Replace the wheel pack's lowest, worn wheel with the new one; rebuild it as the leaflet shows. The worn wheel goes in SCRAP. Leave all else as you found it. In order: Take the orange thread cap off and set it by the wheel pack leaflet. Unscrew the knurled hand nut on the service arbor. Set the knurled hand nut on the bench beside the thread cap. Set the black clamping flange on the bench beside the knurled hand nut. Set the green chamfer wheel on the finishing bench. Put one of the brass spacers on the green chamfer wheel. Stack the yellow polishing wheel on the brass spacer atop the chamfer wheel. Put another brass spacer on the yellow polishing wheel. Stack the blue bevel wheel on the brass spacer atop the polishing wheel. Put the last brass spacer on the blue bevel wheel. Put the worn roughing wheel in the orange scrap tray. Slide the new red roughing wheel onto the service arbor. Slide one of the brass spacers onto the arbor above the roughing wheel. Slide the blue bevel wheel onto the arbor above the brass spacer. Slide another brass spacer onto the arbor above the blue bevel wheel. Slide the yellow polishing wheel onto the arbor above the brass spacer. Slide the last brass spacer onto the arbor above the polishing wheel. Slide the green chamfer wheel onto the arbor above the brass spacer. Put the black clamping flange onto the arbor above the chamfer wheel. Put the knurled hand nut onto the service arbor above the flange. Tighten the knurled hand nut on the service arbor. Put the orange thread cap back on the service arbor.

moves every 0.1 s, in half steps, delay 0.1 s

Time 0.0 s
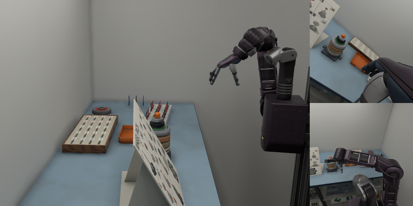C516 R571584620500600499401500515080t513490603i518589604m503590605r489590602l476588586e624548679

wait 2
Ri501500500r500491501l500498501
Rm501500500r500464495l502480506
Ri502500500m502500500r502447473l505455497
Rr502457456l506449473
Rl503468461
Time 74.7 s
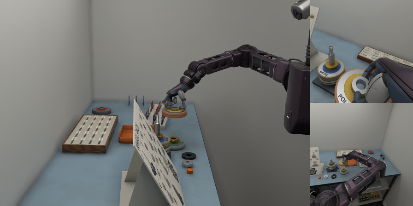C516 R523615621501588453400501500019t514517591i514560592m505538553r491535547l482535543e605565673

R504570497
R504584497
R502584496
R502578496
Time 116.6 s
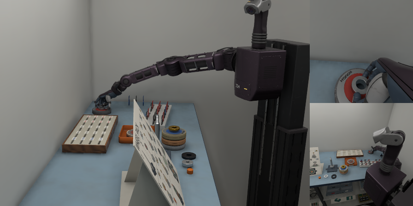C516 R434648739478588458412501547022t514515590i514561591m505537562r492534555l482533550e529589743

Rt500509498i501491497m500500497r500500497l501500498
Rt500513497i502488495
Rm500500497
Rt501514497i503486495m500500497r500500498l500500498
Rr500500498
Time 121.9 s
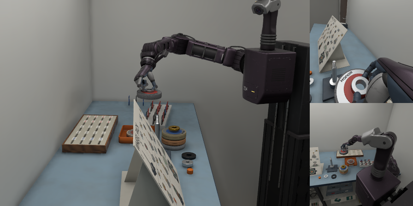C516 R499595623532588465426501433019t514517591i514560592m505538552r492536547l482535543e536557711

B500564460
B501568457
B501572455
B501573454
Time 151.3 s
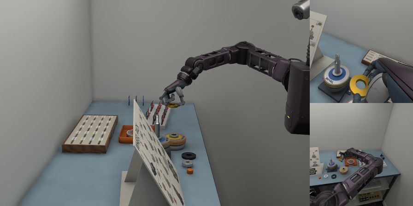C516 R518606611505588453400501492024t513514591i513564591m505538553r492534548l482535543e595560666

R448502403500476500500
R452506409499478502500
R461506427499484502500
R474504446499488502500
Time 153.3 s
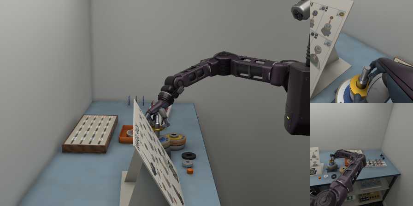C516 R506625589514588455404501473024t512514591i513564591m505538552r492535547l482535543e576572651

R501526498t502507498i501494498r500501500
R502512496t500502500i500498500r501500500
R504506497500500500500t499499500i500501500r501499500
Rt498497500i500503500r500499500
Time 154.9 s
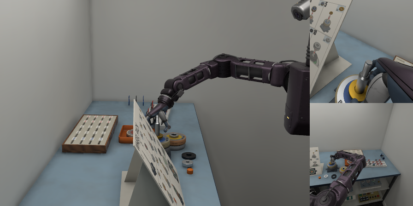C516 R506620589513588455404501473035t513506594i512573595m505537563r492534555l482533549e577569652

R503410499e508450502
R505414503m500500499
R512428517500504500500t500502500i501497500
R524452538500510500500t500505500i501494499m500500498r500500498l500500499
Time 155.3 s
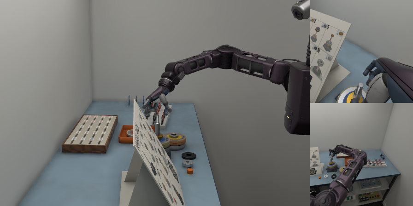C516 R506605589513588455404501473035t513506594i512573595m505537563r492534556l482533550e579560653

R537474563500516500500t500502499i500499500m499500500r499500500l501500500
R549490585500520500500t500502500i500498500m500500499r500500499
R555500594500522500500t500498498i500500497m500500501r500500501l500500501
R557512595500524500500t500499500i500501500e587504560
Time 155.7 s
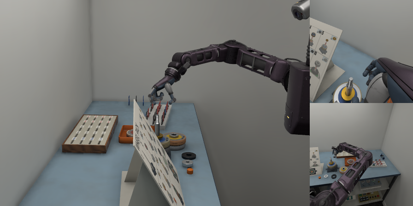C516 R513601602508588454401501484031t513510594i513569594m505537562r492534555l483533550e591559664

R552530588500522500500t500503499i500497499m500500499r500500499l500500499e580512551
R545556574501518498500t500501499i500501500m500501500r499500500l501500500e565522539
R533582553501514498500t500504499i500497499m500500499r500500499l500500499
R518600528t500506499i501495498m500500497r500500498l500500498
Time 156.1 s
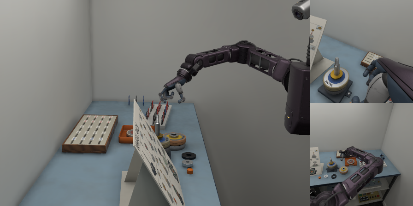C516 R523610620501588453400501499029t513511592i513568593m505537562r491534555l482533550e604563672

R508606511t500508499i501492498m500500497
R502604501t500498498i500502499m500500502r500500501l500500501
R501584498
R502560496t500495499e486516493
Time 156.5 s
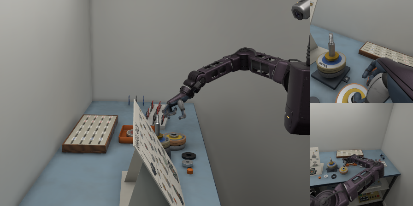C516 R523630621501588453400501500026t513513591i513566591m505537562r492534555l482533549e603570672

R501534498t500498500e491504496
R501514498e495500497
Re500500500
hold
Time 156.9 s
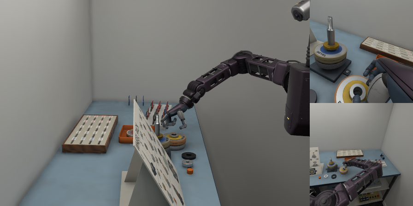C516 R523634621501588453400501500028t513511591i513568591m505537563r492534555l482533550e601571671

hold
hold
R502508496
R502518496
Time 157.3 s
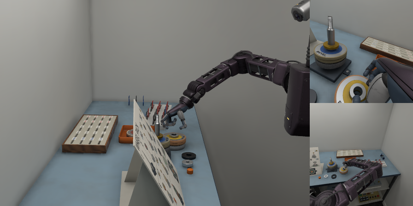C516 R523634621501588453400501500028t513511591i513568591m505537563r492534555l482533550e601571671

R502528496
R502534496
R502530496
R502522496t500504500i500495500
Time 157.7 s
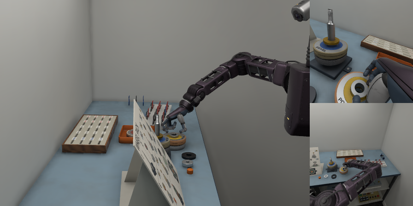C516 R524640621501588453400501500028t513511591i513568591m505537563r492534555l482533550e600574671

R501510498t500505500
R501506498t501505500i501495500
Ri501495500
Ri500495500
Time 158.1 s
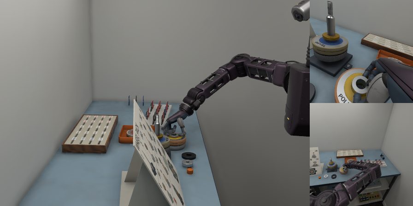C516 R524642621501588453400501500021t514516590i514563591m505537563r492534555l482533550e599574670

Rt500499500i499500500
Rt499502499i500496498m500500499r500500499
Rt500508498i502491497m500500497r500500498l501500498
Rt500512497i502487495
Rm500500497r500500497
R504500497t501513497i502486495m500500497l501500498
Rr500500498
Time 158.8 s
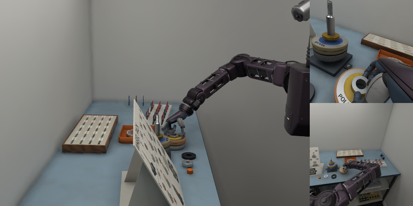C516 R524642621501588453400501500019t514517590i514560591m505537558r492534552l483533547e599574670

Rm500500497r500500498l500500498
Rr500500498l500500498
R502494496
R502480496m500500498r500500498l500500498
R502454496t500511497i502488496m500500498l500501498
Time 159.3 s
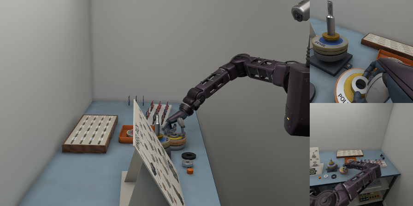C516 R524641621501588453400501500019t514517591i514560592m505537555r492533550l482533545e600574671

R501422498t500513495i502487494r500501498
R501394498t501514495i503486494m500501499e524458509
R502380496m500501499l500501499e523452507
R500378491r499501499e515452500
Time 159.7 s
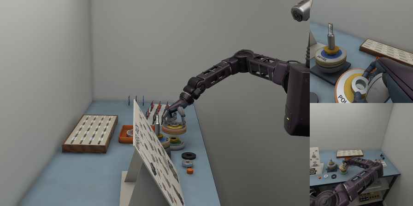C516 R524624621501588453400501500019t513517591i515560592m505538553r492534548l482534543e604567672

R493378481500498500500
R482392463500492500500
R467412438500484500500
R456442415500478500500
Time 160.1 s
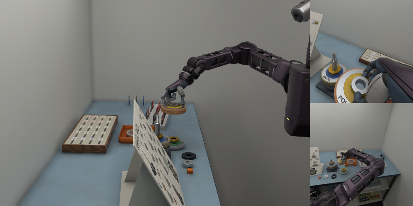C516 R519603613504588453400501493019t513517591i515560592m505538553r491535547l482535543e601560669

R445466399500476500500
R446486398500476500500e414492438
R447494400499476502500e419496433
R459496417499480502500e434506443
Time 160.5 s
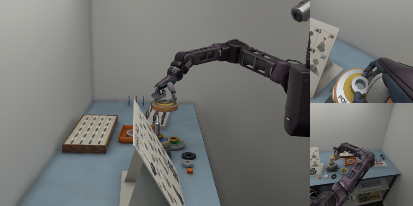C516 R510601597511588454402502479019t513517591i515560592m505538553r491535547l482535543e585558658

R471498440499486502500e454508456
R483496466e474506475
hold
hold
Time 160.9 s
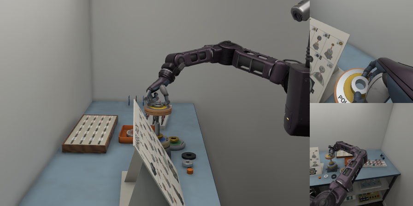C516 R506601589514588455404501473019t513517591i515560592m505538553r491535547l482535543e578559652

hold
Rt503513495r500501500
R502498496
R501510498
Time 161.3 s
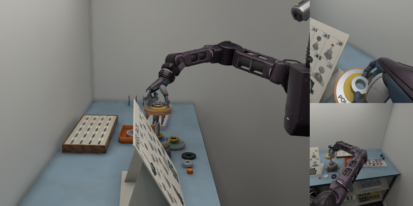C516 R506601589513588455404501473019t514517591i515560592m505538553r491536547l482535543e578559652

R501522498
R503536499
R503540499
R503544499
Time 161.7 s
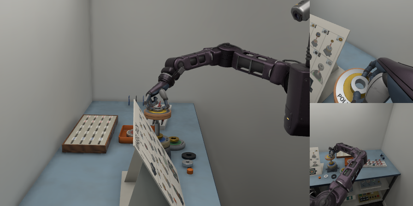C516 R506607589513588455404501473019t515517591i515560592m505538553r491536547l482535543e578562652

R503546499
R502548496
R504548497e495518497
R502552496
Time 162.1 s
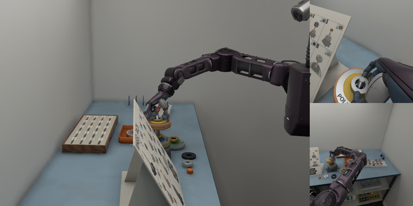C516 R506616589513588455404501473019t515517591i515560592m505538553r491536547l482535543e577567652

R503556499
R504546497502498501500
R504530497t501510497i501489496
R502514496t500503499i500496499
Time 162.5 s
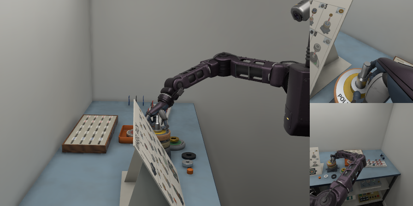C516 R505626589514588455404501472019t515517591i515560592m505538553r491536547l482535543e576571651

Rt500499500i500501500
R504498497t499496500i500503500
R502496496t498494500i500505500
Rt499492500i499508499m500499504r500500503l500500502
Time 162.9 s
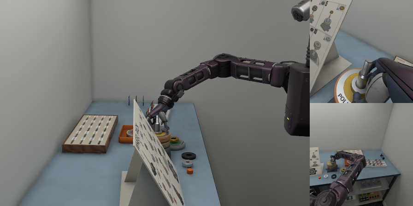C516 R506626589513588455404501472024t514514591i515563592m505538553r491536547l482535543e576572651

Rt499496500m500500505r500499503l500499503
R503498499i499503499m500500505r500498506l501498505
Ri499500500m500500505l500499503
Rm500499504r500500503
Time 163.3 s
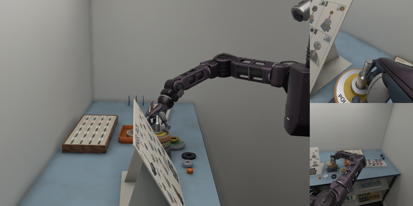C516 R506626589513588455404501472031t513509591i514569591m505537559r491534553l482533547e576572651

R502490496m500499503r500500502l500500501
R502476496m500500502r500500502
R502454496l501500501
R503430499l500500501
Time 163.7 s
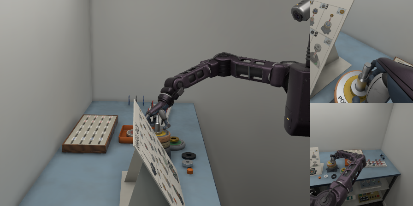C516 R506621589513588455404501472030t513510591i513569591m505537562r492534555l482533548e576570652

R503412499l500500501e508452502
R503404499l500500501
R510416511500504500500
R520436529500508500500l501500501
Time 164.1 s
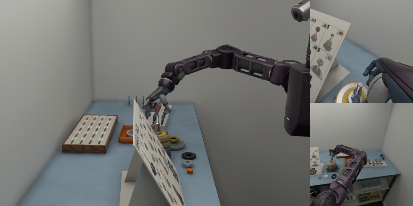C516 R506604590512588455403500474031t513510591i513569591m505537562r491534555l482533549e578561652

R535462558500516500500t500499501i500502501
R548482582500520500500
R557498600500524500500t501497502i500503502e585496568
R562512604501526498500e591502565
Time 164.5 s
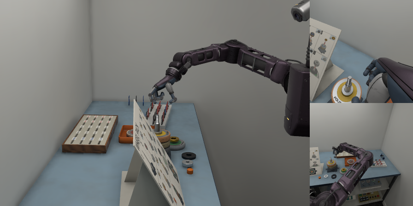C516 R514601604507588454401500485033t513508592i513571593m505537562r491534555l482533550e591558663

R558534593501524498500t500498502i500502502e585514555
R549562576501520498500t499499501e568528543
R532588550500512500500e540540528
R516608527500508500500e512538512
